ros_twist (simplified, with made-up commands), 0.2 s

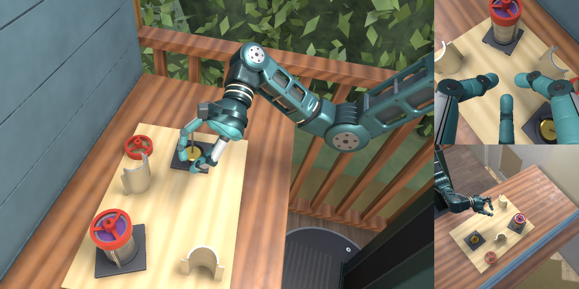R 530 190 201, 38 55 -75, 58 -77 -27, 26, tips 0 -21 152, 18 10 152, -19 11 152. Base. Camera 371 549 711, 19 -63 -75, -93 -36 6

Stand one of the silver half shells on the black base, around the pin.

twist: {linear: {x: -0.104, y: 0.193, z: 0.006}, angular: {x: -0.09, y: -0.48, z: 0.53}}
gripper: {position: 0.025}
thumb: {thumb_x: 0.000, thumb_y: 0.000, thumb_z: 0.000}
index: {index_x: 0.000, index_y: 0.000, index_z: 0.000}
middle: {middle_x: 0.000, middle_y: 0.000, middle_z: 0.000}
cmd_vel: {linear: {x: 0.000, y: 0.000}, angular: {z: 0.00}}
